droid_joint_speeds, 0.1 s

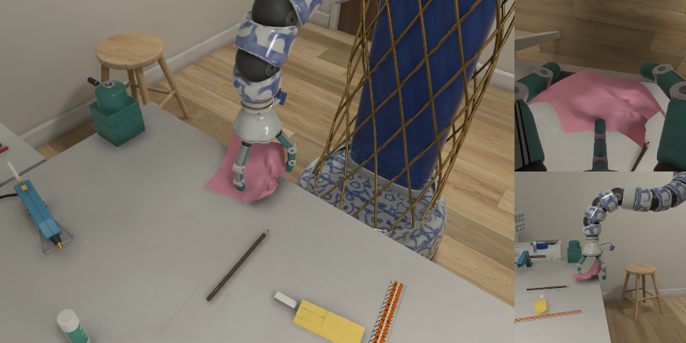R joints 7 4 -22 21 -43 -33 -72, 629 -36 15, -1 0 -100, 37 93 -1, 109, tips 0 -62 147, 54 31 146, -54 31 147. Torso joints 734. Camera 1129 370 618, -56 -46 -69, -64 77 1

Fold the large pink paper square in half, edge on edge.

[0.12, 0.03, -0.02, -0.04, 0.01, -0.04, 0.40, 0.23, 0.000, 0.000, 0.000, 0.000, 0.000, 0.000, 0.000, 0.000, 0.000, 0.000]
